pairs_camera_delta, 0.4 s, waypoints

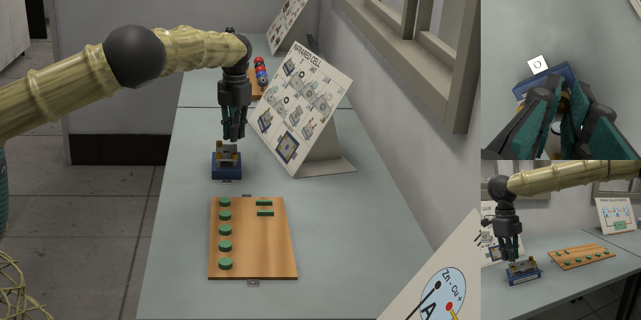R -17 -75 1631, -2 90 44, 77 29 -57, 12. Camera 728, 2 -90 -43

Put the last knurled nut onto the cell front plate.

position x=-1 y=+10 z=+5 rotation rx=+0.1 ry=+0.0 rz=-0.1 grip=-12
